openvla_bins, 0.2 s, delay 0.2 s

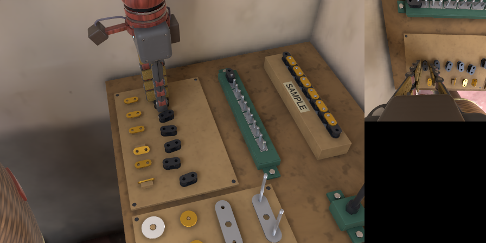R -45 -48 684, 6 64 76, 29 72 -63, 23. Base. Camera 1281, -6 -64 -76

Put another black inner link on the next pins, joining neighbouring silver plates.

128 128 128 128 128 128 19 128 128 128
